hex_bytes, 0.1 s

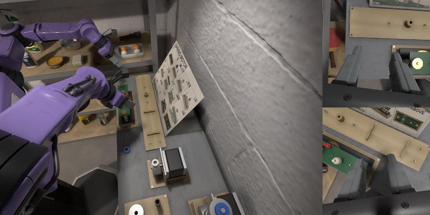R -144 492 407, 33 87 37, 73 1 -68, 36. L -241 534 737, 50 86 3, 5 0 -100, 45. Base. Camera 721, -1 79 61, 100 2 0

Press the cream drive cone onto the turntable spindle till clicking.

7C791E8107A380E8B090B80080080080080080085A800800800
